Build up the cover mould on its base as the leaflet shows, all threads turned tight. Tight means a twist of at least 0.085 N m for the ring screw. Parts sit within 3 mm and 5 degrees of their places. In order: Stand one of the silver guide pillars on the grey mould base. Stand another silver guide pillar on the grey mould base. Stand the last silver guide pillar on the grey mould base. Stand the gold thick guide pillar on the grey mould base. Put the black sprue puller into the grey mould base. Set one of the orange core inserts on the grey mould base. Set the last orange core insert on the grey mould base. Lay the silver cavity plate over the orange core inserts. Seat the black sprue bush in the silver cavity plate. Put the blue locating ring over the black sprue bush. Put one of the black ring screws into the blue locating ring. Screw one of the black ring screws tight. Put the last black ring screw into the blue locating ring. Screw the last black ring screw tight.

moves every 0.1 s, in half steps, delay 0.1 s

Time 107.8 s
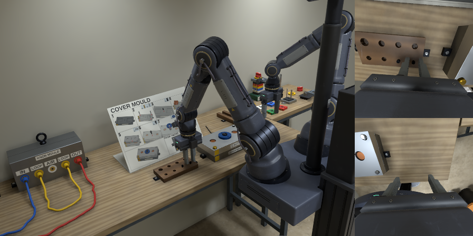C524 R606650580500600500584500555077e663543556 L504673524500600500584500554024e526549488

hold
hold
hold
hold
hold
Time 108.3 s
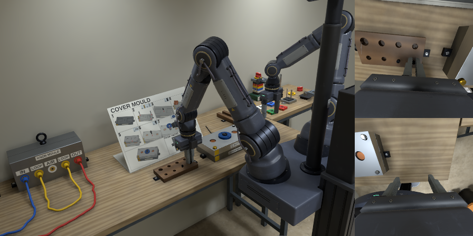C524 R606650580500600500584500555077e663543556 L504674524500600500584500555008e526549489

hold
L501488498
L503476500
L503460500
L508448506
L528442529500488500500
L554446554500476500500
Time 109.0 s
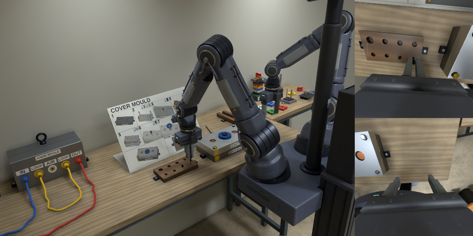C524 R606650580500600500584500555077e663543556 L504666525500600500584500555008e530547483

L571458571500468500500
L577470579500462500500
L577480579500460500500
L580480582501460498500
L579482577501462498500
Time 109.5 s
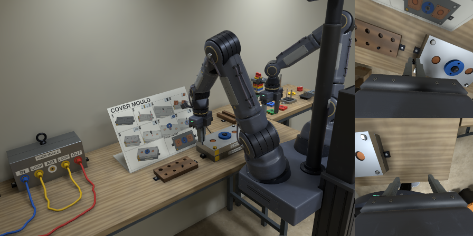C524 R606650580500600500584500555077e663543556 L521657542500600499565501576008e536545487

L579482577501462498500
L575488575500460500500
L566494567500464500500
L548506549501476498500
L526516528
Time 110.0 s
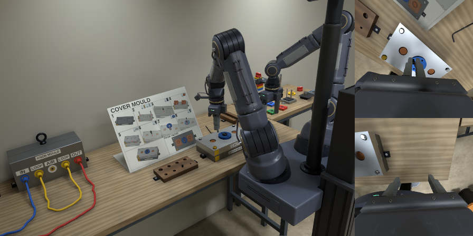C524 R606650580500600500584500555077e663543556 L540653562500600499536501593008e543545502

L512514510
hold
hold
hold
hold
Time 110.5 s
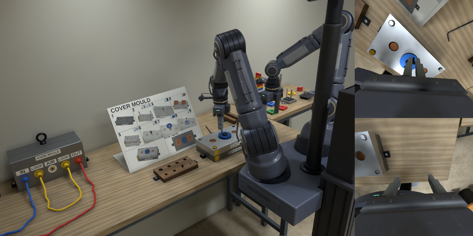C524 R606650580500600500584500555077e663543556 L544656566501600500532500595008e545546506

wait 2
L498502499
L498506499500500503500
L500512497
L500516497
L500520497
L500520497
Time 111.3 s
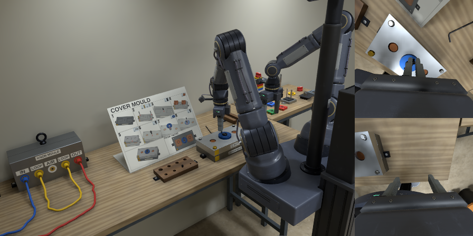C524 R606650580500600500584500555077e663543556 L543658566500600500532500595008e545547508

L501512498
hold
hold
L500500500500538500500
L502500501500574500500
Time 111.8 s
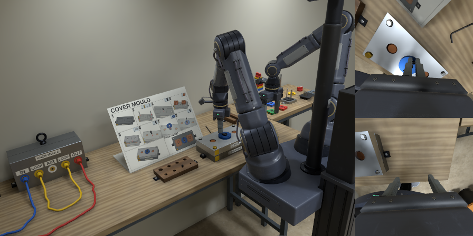C524 R606650580500600500584500555077e663543556 L543661566500600500532500595008e545548509

L503500503500594500500
L503500503500596500500
L504500501500594500500
L504500501500596500500
L504500501500594500500
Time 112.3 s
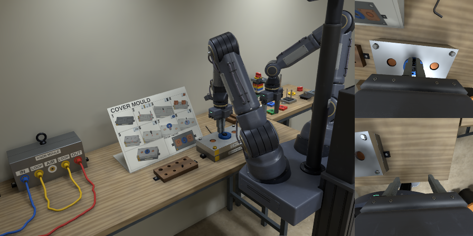C524 R606650580500600500584500555077e663543556 L544661566500600500588500548008e539549509

L506500500500590500510
L504502501500574500506
L504504501500546500500
L500504503502484501500
L496502499502424501500
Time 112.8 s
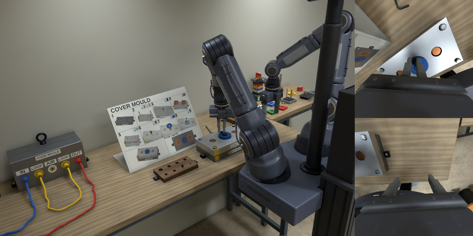C524 R606650580500600500584500555077e663543556 L545661567500600499599500483018e534551509

R501498498 L494498498501392498500
L495498496501388498500
L494498495500386500500
L495498493500384500500
L497498492502386501500
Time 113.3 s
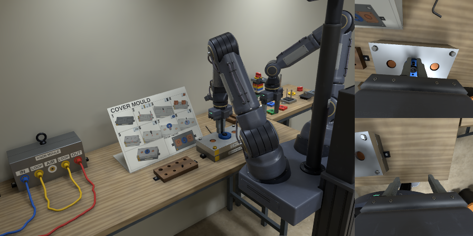C524 R606649580500600500584500555077e663543555 L543661567500600500579500561014e540549510

L498498493502396501486
L500500494500432500500
L500500497500476500500
L502500501500538500500
L503498503500584500500
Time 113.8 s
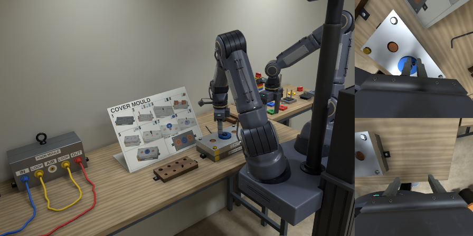C524 R606650580500600500584500555077e663543556 L543661566500600500521500598014e546548510

L505498504500608500500
L505498504500616500500
L506498502500614500500
L507498501500614500500
L507498501500610500500
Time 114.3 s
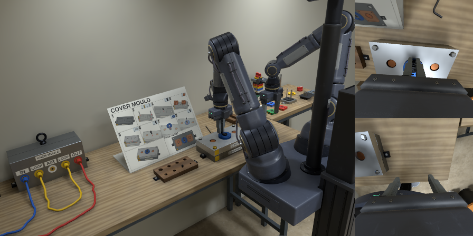C524 R606650580500600500584500555077e663543555 L544661567499600500589500545009e539550509

L507498498500604500510
L504498498500568500505
L501498498500520500500
L498498499500462500500
L497498497500416500500
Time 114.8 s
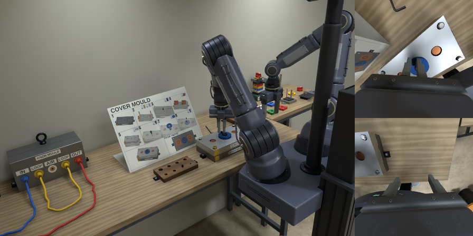C524 R606649580500600500584500555077e663543555 L545661567500600500598500479014e534551509

L494498498500390500500
L494498498500384500500
L494500495500388500500
L495500493500388500500
L497500492500386500500
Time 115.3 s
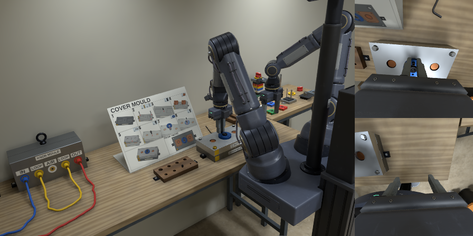C524 R606650580500600500584500555077e663543556 L543661567500600500579500561014e540549510

L498498493502396501486
L500498494502430501500
L501500496500478500500
L501500498500538500500
L503500503500586500500
